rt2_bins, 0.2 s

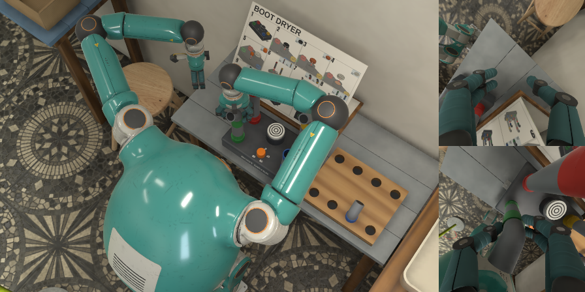R 346 78 194, 3 -1 -100, 66 -75 3, 28, tips 0 -22 144, 12 23 146, -12 23 146. L 412 288 151, 0 -1 -100, 76 65 -1, 50, tips 0 34 145, 12 -33 146, -12 -33 147. Base. Camera -292 -485 1701, 31 32 -89, 63 -77 -6

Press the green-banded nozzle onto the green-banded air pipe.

0 128 128 131 128 128 128 229 128 128 128 128 128 128 128 128 128 128 128 128 128 128 128 154 128 128 128 128 128 128 128 128 128 128 128 128
